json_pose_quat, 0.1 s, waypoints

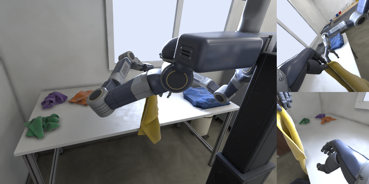R 521 -36 963, -48 48 -74, 76 65 -6, 44, tips 15 18 124, 21 77 125, 4 77 125, -13 78 122, -28 80 109. L 476 111 1127, 13 -32 -94, -34 88 -35, 0, tips 19 -41 125, 22 -56 127, 3 -46 123, -12 -47 122, -27 -49 109. Base. Camera -326 511 1491, 83 -33 -46, -35 -93 4
{"right": {"position": [0.521, -0.036, 0.963], "rotation": [0.342, -0.398, -0.842, -0.126], "gripper": 0.044, "thumb": [0.015, 0.018, 0.124], "index": [0.021, 0.077, 0.125], "middle": [0.004, 0.077, 0.125], "ring": [-0.013, 0.078, 0.122], "little": [-0.028, 0.080, 0.109]}, "left": {"position": [0.476, 0.111, 1.127], "rotation": [0.034, -0.181, 0.968, -0.172], "gripper": 0.000, "thumb": [0.019, -0.041, 0.125], "index": [0.022, -0.056, 0.127], "middle": [0.003, -0.046, 0.123], "ring": [-0.012, -0.047, 0.122], "little": [-0.027, -0.049, 0.109]}, "base": [0.000, 0.000, 0.000]}

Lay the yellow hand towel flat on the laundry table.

{"right": {"position": [0.515, -0.008, 0.964], "rotation": [0.356, -0.382, -0.845, -0.113], "gripper": 0.046, "thumb": [0.015, 0.016, 0.124], "ring": [-0.013, 0.077, 0.122]}, "left": {"position": [0.476, 0.110, 1.128], "rotation": [0.032, -0.183, 0.968, -0.171], "thumb": [0.022, -0.085, 0.098], "index": [0.017, -0.024, 0.111], "middle": [0.005, -0.039, 0.118]}}
